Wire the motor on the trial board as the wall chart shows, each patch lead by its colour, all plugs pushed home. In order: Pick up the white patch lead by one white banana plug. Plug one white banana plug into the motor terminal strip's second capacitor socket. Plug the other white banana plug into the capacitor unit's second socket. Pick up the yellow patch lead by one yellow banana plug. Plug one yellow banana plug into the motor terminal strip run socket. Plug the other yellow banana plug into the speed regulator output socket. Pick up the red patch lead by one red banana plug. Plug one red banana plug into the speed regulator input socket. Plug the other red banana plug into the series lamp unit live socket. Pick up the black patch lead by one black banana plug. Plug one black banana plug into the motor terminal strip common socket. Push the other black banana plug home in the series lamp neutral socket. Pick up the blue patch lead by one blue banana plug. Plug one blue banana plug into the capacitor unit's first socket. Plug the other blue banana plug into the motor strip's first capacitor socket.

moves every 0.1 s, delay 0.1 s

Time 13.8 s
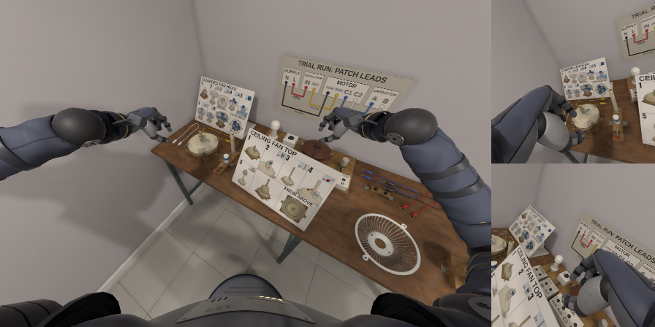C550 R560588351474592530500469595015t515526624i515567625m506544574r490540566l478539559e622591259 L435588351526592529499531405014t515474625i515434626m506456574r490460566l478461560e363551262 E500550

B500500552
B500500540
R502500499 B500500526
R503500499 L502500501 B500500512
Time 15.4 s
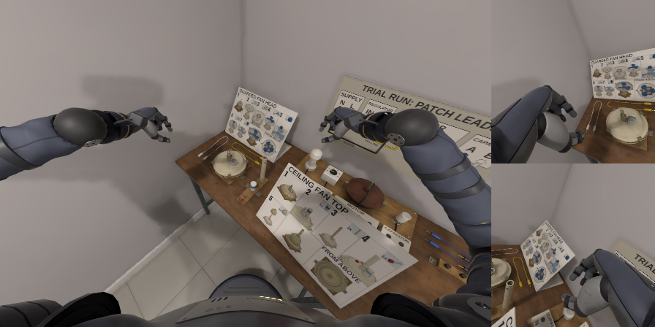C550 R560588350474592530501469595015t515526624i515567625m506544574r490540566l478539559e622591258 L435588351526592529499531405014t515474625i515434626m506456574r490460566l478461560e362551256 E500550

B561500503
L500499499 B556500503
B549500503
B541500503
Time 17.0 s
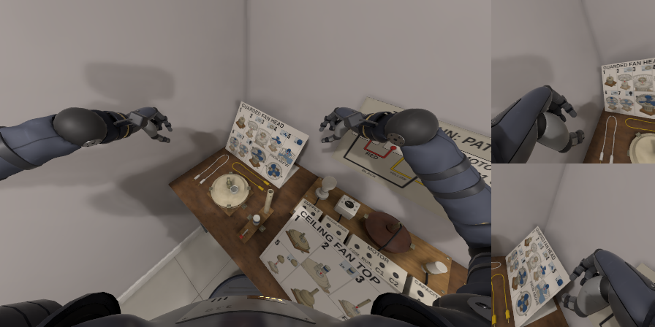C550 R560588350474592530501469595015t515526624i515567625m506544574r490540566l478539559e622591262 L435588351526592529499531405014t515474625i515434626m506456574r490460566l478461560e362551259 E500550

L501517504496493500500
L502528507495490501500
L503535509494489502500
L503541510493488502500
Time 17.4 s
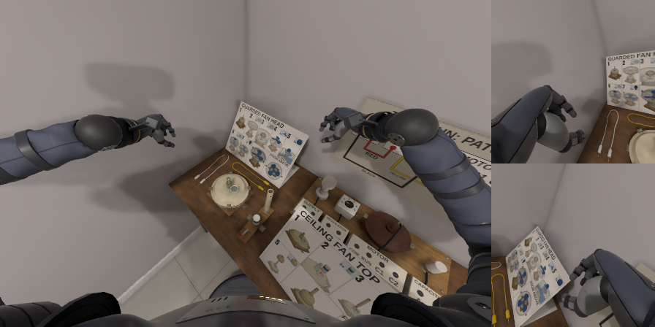C550 R560587351474592530501469595015t515526624i515567625m506544574r490540566l478539559e622591262 L435597353522594526510525404014t515474625i515434626m506456574r490460566l478461560e364553264 E500550

L503545510492487503500e516509532
L503547511492487503500e520511534
L503547512492486504500e522514534
L502547512492486504500e524514533
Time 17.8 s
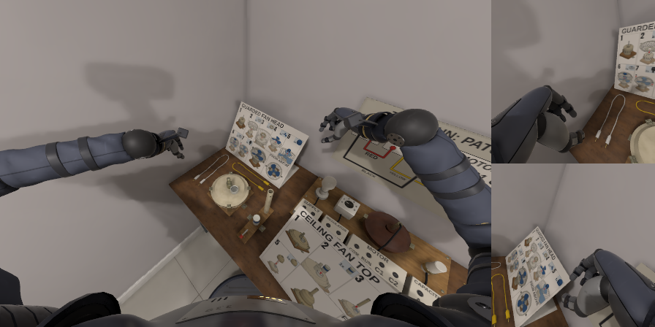C550 R560588351474592530501469595015t515526624i515567625m506544574r490540566l478539559e622591262 L436617358514597518528514405014t515474625i515434626m506456574r490460566l478461560e370557277 E500550

L501547513492486505500
L499547513493485505500
L498547513493484505500
L496547513494484504500e531522524
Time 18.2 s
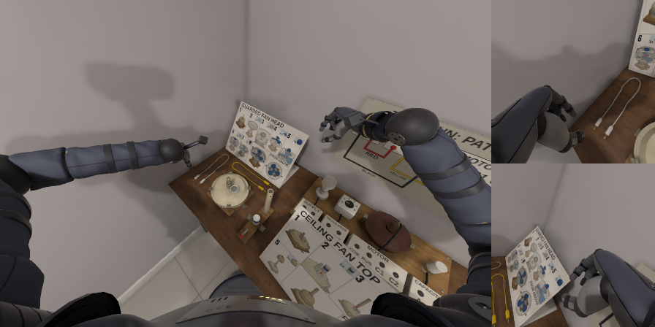C550 R560587351474592530501469595015t515526624i515567625m506544574r490540566l478539559e622591262 L436638363504600508548505412014t515474625i515434626m506456574r490460566l478461560e381564291 E500550

L494546513495483504500e531522520
L492545512496483503500e530524516
L491544510496484502500e528524512
L492540508497487501500e525523508
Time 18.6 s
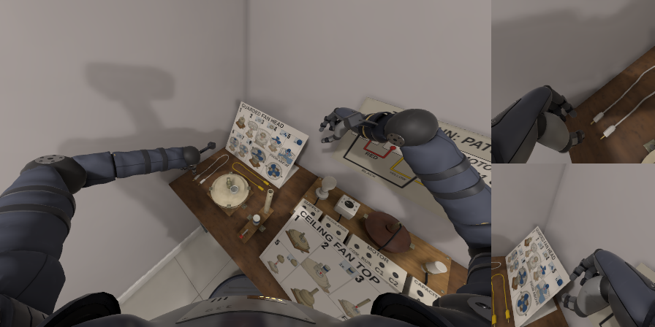C550 R560588351474592530501469595015t515526624i515567625m506544574r490540566l478539559e621591262 L433658368498600500568501427014t515474625i515434626m506456574r490460566l478461560e395575300 E500550

L494534506499490500500e521520505
L496526503500493500500
L498519500
L499509500500499500500
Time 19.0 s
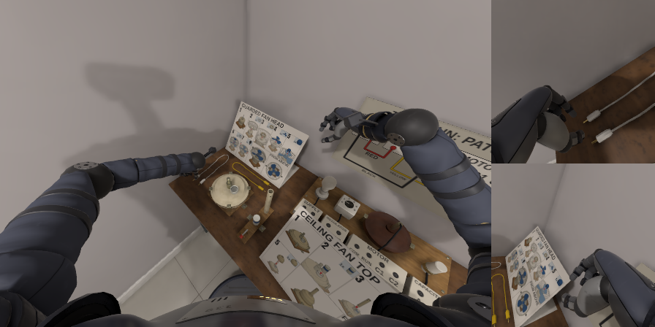C550 R560587351474592530501469595015t515526624i515567625m506544574r490540566l478539559e622591262 L431672370498600498578500437014t515474625i515434626m506456574r490460566l478461560e404583302 E500550

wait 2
L500500500
hold
L502500502
L504500504
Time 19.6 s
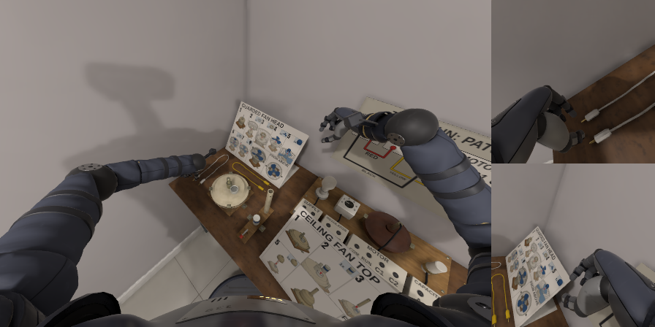C550 R560587351474592530501469595015t515526624i515567625m506544574r490540566l478539559e622591262 L430674371498600498578500437014t515474625i515434626m506456574r490460566l478461560e406585302 E500550

hold
hold
L500500500500499501500
hold
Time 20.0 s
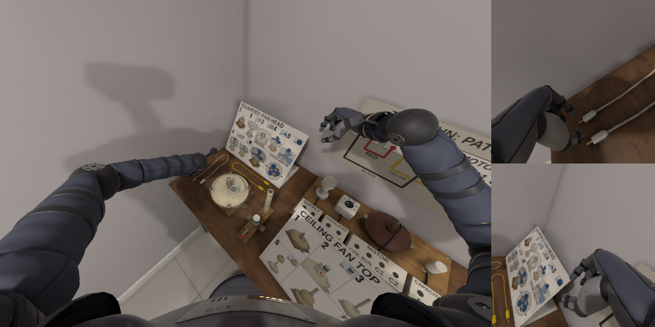C550 R560588351474592530501469595015t515526624i515567625m506544574r490540566l478539559e621591262 L431674372498600498578500437014t515474625i515434626m506456574r490460566l478461560e407585303 E500550

L500500500500500500500
hold
hold
L500500500499501499500
hold
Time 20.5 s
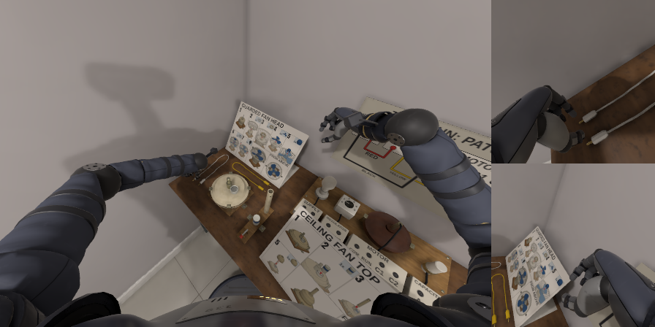C550 R560587351474592530501469595015t515526624i515567625m506544574r490540566l478539559e622591262 L431674372498600497578500438014t515474625i515434626m506456574r490460566l478461560e407586303 E500550

L499499500
hold
hold
L500500500501499501500
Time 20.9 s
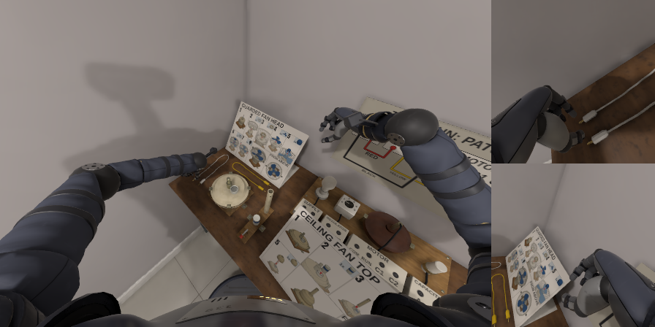C550 R560587351474592530501469595015t515526624i515567625m506544574r490540566l478539559e622591262 L431674372498600497578499437014t515474625i515434626m506456574r490460566l478461560e407585303 E500550

hold
hold
hold
L500500500500499500500
hold
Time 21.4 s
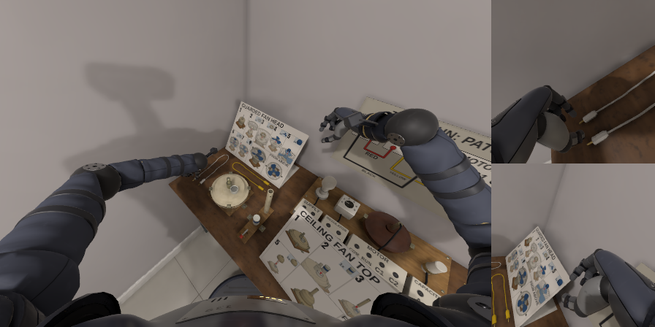C550 R560587351474592530501469595015t515526624i515567625m506544574r490540566l478539559e622591262 L431674372497600497578500438014t515474625i515434626m506456574r490460566l478461560e407586303 E500550

hold
hold
L501500500500499499500
hold
hold
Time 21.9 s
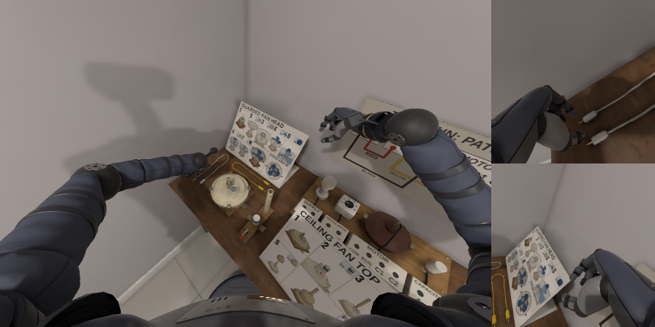C550 R560587351474592530501469595015t515526624i515567625m506544574r490540566l478539559e622591262 L431674372498600497579500439014t515474625i515434626m506456574r490460566l478461560e408586303 E500550

hold
L499506504500501500500
L499511509500502501500
L499513509
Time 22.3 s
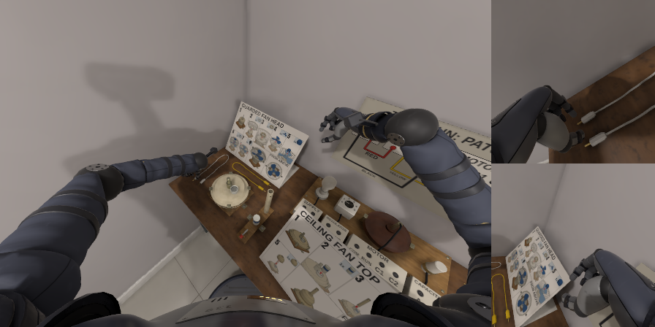C550 R560587351474592530501469595015t515526624i515567625m506544574r490540566l478539559e622591262 L431676373498600497579500439014t515474625i515434626m506456574r490460566l478461560e409586303 E500550

L500512505500501500500
L500507502
hold
hold
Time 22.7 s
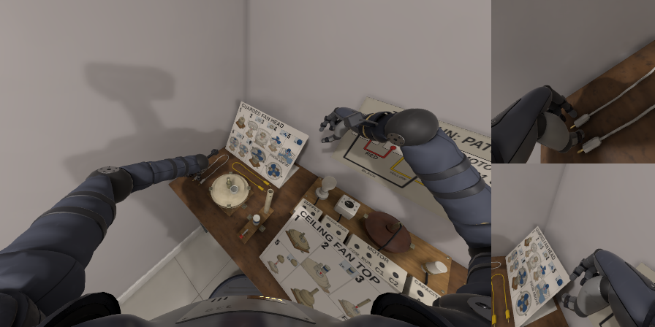C550 R560588351474592530501469595015t515526624i515567625m506544574r490540566l478539559e621591262 L431680375498600497578500438014t515474625i515434626m506456574r490460566l478461560e413589303 E500550

hold
hold
L500501500
L500503500
L500503500
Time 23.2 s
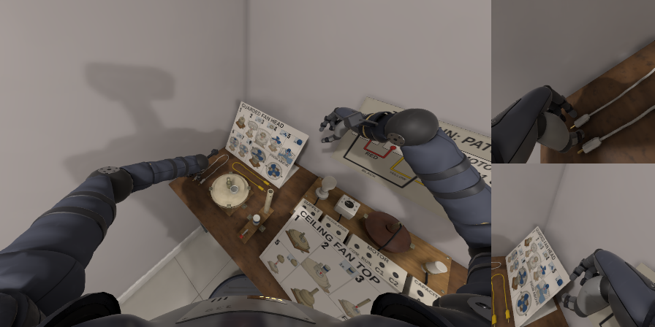C550 R560587351474592530501469595015t515526624i515567625m506544574r490540566l478539559e622591262 L431680375498600497578500438014t515474625i515434626m506456574r490460566l478461560e413589303 E500550

L500503500
L500503500
L500503499
L499502499
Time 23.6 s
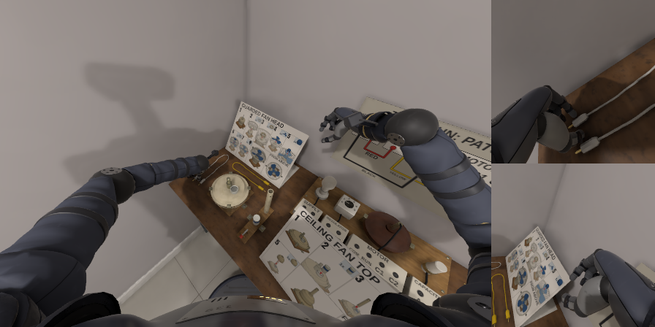C550 R560587351474592530501469595015t515526624i515567625m506544574r490540566l478539559e622591262 L431681375498600497578500438014t515474625i515434626m506456574r490460566l478461560e414590303 E500550

L499502500
L499503500
L500503500
L501503500
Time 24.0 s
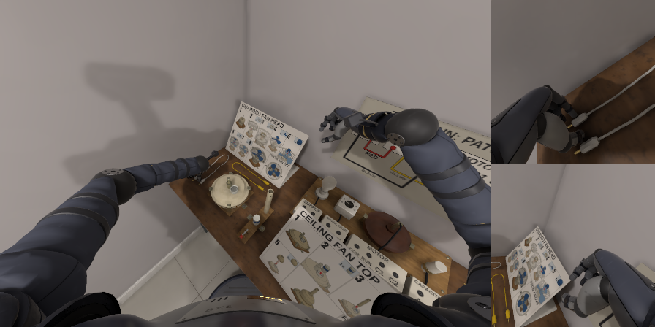C550 R560587351474592530501469595015t515526624i515567625m506544574r490540566l478539559e622591262 L431682375498600497578500438014t515474625i515434626m506456574r490460566l478461560e414591303 E500550

L501504500i499499500
L500500500i500498500
Li500498500
hold
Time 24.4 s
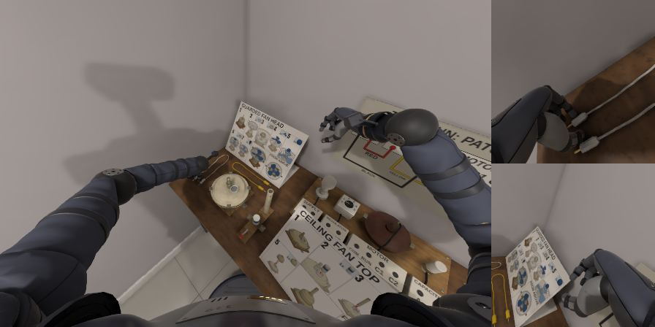C550 R560587351474592530501469595015t515526624i515567625m506544574r490540566l478539559e621591262 L431682375498600497578500438014t515474625i515433625m506456574r490460566l478461560e414591303 E500550

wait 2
Li499500500
L500501500
L499502500
L498504499500499500500
L497504499
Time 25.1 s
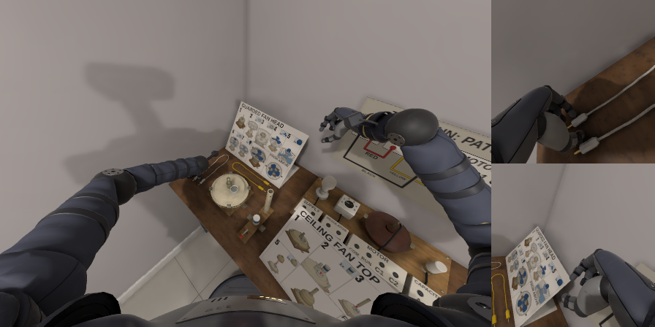C550 R560587351474592530501469595015t515526624i515567625m506544574r490540566l478539559e621591262 L431682375498600497578500438015t514474625i515433625m506456574r490460566l478461560e414591303 E500550

Lt501499500i501500500
hold
Lt500494500i500505500
Li500504500
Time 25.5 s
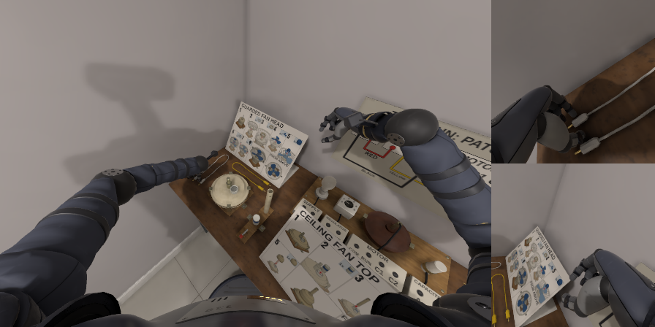C550 R560587351474592530501469595015t515526624i515567625m506544574r490540566l478539559e621591262 L430682376498600497579500438015t515475625i516433625m506456574r490460566l478461560e414591303 E500550

Lt500493500i500505500
Lt500492499i500505500
Lt500491499i500505500
L497505500t500491499i500505500
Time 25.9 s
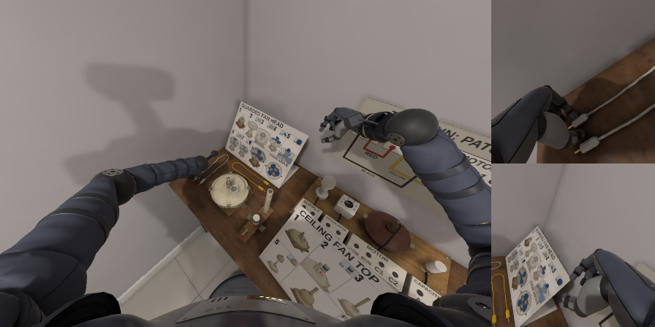C550 R560587351474592530501469595015t515526624i515567625m506544574r490540566l478539559e621591262 L431682376498600497579500438009t515472625i515439626m506456574r490460566l478461560e414591304 E500550

Lt500492499i501506500
Lt501493499i501506500
L499505499499500501500t501496499i501503499
Lt501490497i501508497m500500499r500500498l501500499
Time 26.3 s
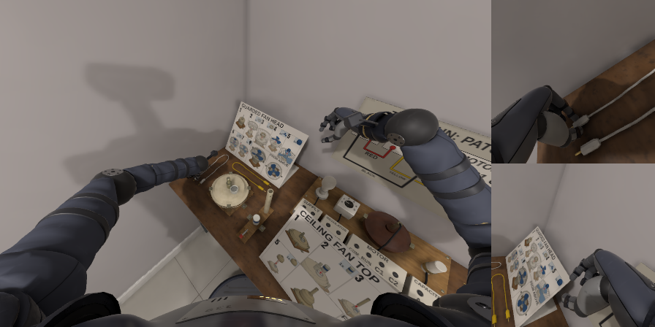C550 R560587351474592530501469595015t515526624i515567625m506544574r490540566l478539559e621591262 L430682376498600498579500438002t515467625i516443626m506456574r490460566l478461560e414591304 E500550

Lt501483494i502514494m500500497r500500497l501500497
Lt502481493i503517492
Li503518493m500500497r500500497l501500497
Lm500500497r500500497
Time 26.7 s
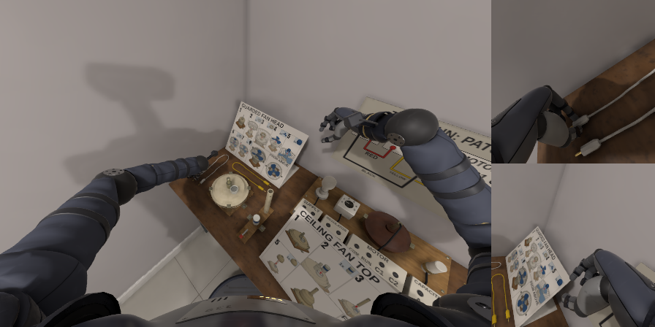C550 R560587351474592530501469595015t515526624i515567625m506544574r490540566l478539559e621591262 L430682376497600497579501438000t515465624i516443625m506456571r490460563l479461557e414591303 E500550

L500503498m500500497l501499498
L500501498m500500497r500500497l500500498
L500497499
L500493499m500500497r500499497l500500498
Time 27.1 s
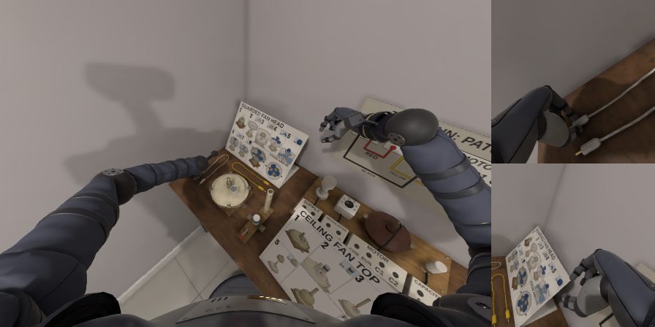C550 R560587351474592530501469595015t515526624i515567625m506544574r490540566l478539559e621591262 L430682375497600497579500438000t515465624i516443626m506456568r490460560l479460554e414591303 E500550

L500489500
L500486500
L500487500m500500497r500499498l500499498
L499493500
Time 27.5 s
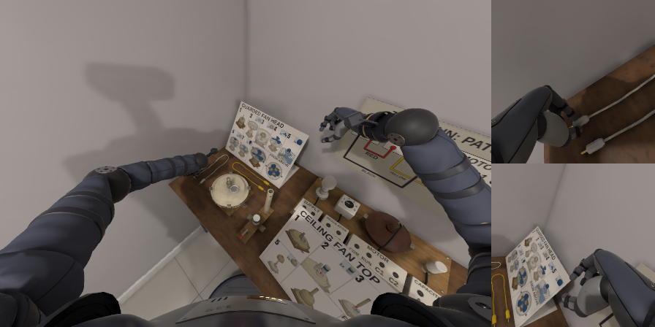C550 R560587351474592530501469595015t515526624i515567625m506544574r490540566l478539559e622591262 L430677375497600497579500438000t515465624i516443626m507456565r490459558l479460553e412589303 E500550

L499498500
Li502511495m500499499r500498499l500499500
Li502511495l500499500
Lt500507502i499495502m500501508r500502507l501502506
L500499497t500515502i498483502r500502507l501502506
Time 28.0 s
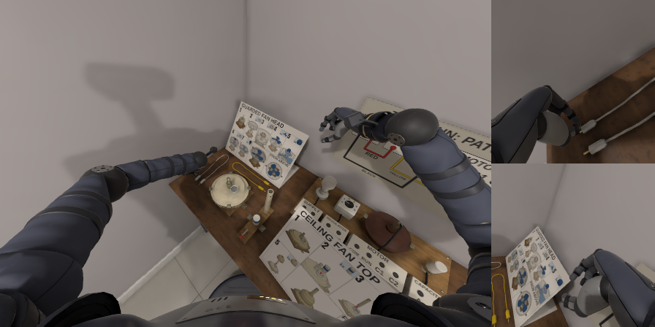C550 R560587351474592530501469595015t515526624i515567625m506544574r490540566l478539559e622591262 L430676375497600497579500438000t515459622i517450624m507455563r490457556l478458551e411588303 E500550

L501499493
L501498492501500499500r500500502l500500502
L500498492t500503500m500500502r500500502l500500502
L499499495m500500502
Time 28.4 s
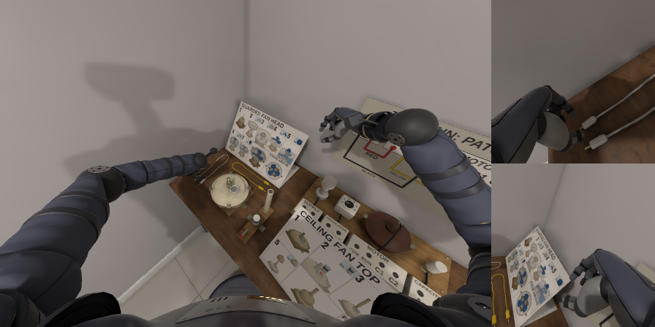C550 R560587351474592530501469595015t515526624i515567625m506544574r490540566l478539559e622591262 L431676373498600497579500438013t515473624i515434626m507457571r490459563l479460557e408588302 E500550

Lm500500502r500500502l500500502
Lm500500502r500500502
hold
hold
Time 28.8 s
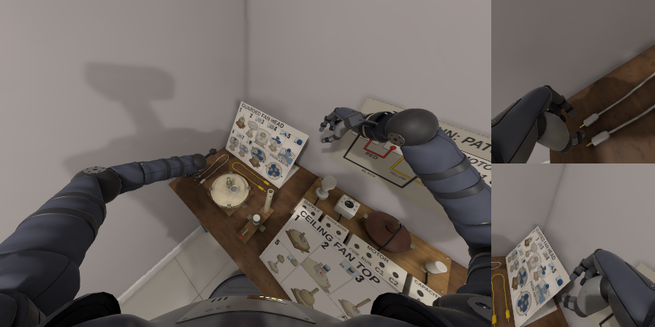C550 R560587351474592530501469595015t515526624i515567625m506544574r490540566l478539559e622591262 L431675372498600498579500438014t515474624i515432626m507457573r490459565l478461559e407587302 E500550

L502506503500499500500
L503511505500498500500
L503513505499498500500
L502511503
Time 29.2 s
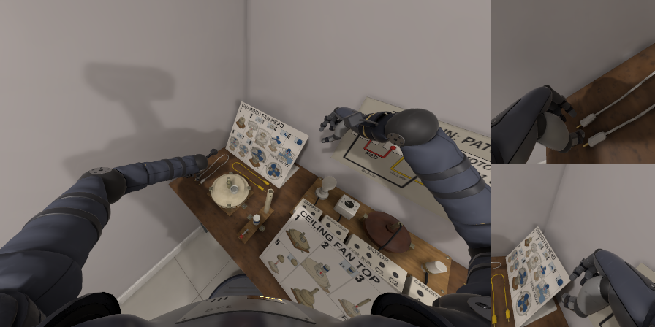C550 R560587351474592530501469595015t515526624i515567625m506544574r490540566l478539559e622591262 L431678373498600497580500439014t515474624i515432626m507457574r490459566l478461559e410589303 E500550

L501506501500499501500
hold
L499500500
hold
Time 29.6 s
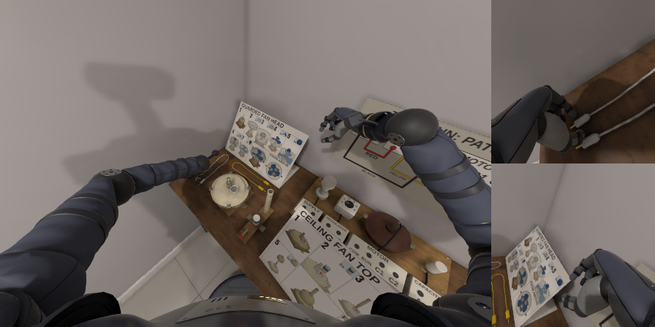C550 R560587351474592530501469595015t515526624i515567625m506544574r490540566l478539559e622591262 L432681374498600497581500441014t515474624i515432626m507457574r490459566l478461559e414591303 E500550

hold
L500501500
L500502500
L500503500
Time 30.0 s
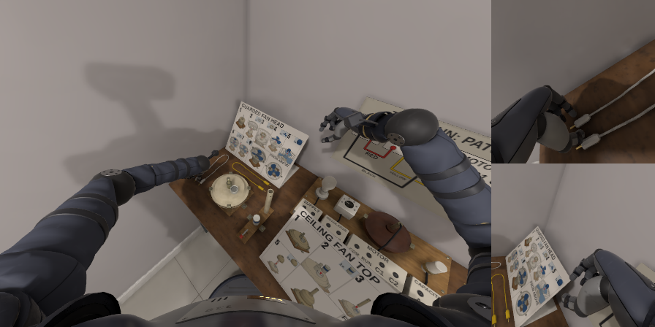C550 R560587351474592530501469595015t515526624i515567625m506544574r490540566l478539559e622591262 L432681374497600497581500441014t515474624i515432626m507457574r490459566l478461559e414591303 E500550

L500503500
L500503500
L500503500
L501503499
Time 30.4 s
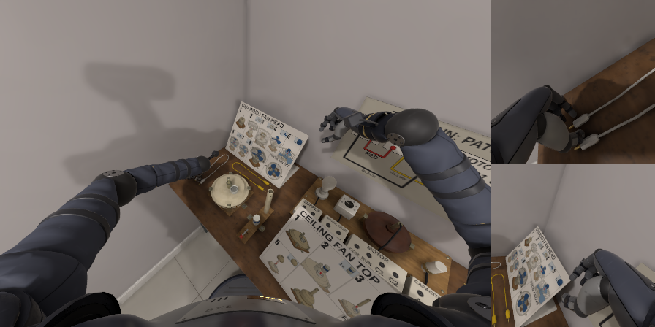C550 R560587351474592530501469595015t515526624i515567625m506544574r490540566l478539559e622591262 L431682374497600497581500441014t515474624i515433626m507457574r490459566l478461559e414592303 E500550

L501505499e502499501
hold
L500500500
Li500500499
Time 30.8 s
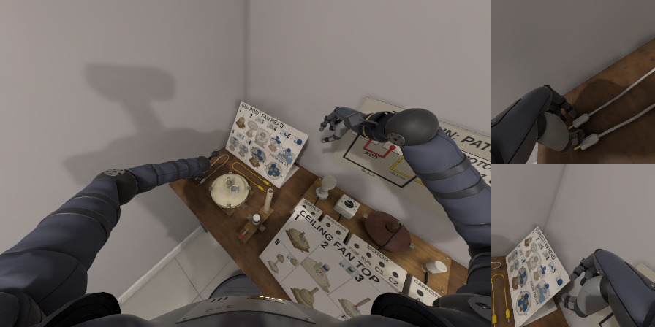C550 R560587351474592530501469595015t515526624i515567625m506544574r490540566l478539559e621591262 L431682374497600497581501441014t515474624i515432626m507457574r490459566l478461559e415591304 E500550

hold
hold
hold
Li500500501
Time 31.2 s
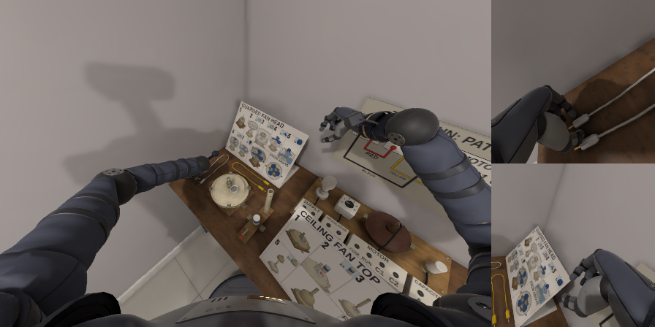C550 R560587351474592530501469595015t515526624i515567625m506544574r490540566l478539559e622591262 L431682374497600497581500441014t515474624i515433625m507457574r490459566l478461559e415591303 E500550

L500501499
L500503499501501499500
L500504499t500495500i500505500
L500505499
Li501506500
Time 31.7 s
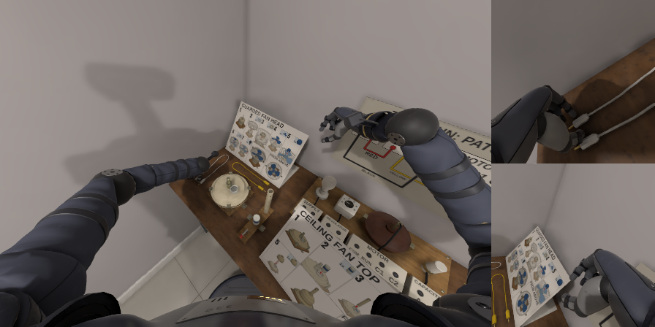C550 R560587351474592530501469595015t515526624i515567625m506544574r490540566l478539559e621591262 L431682374498600498580500440013t515473624i515433626m507457574r490459566l478461559e414591303 E500550

Lt500496500i501507500
Lt500496500i501507499
Lt500496500i501509499
Lt500496500i501510499
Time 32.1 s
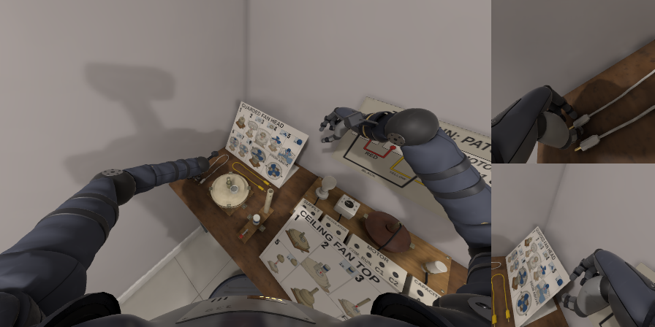C550 R560587351474592530501469595015t515526624i515567625m506544574r490540566l478539559e621591262 L431682375498600499580501440006t515467624i515436627m507457574r490459566l478461559e414591303 E500550

Lt500496500
Lt500496500i502510499
Lt500499499i501509498
Lt501493497i503515495m500500499r500500499l501500499
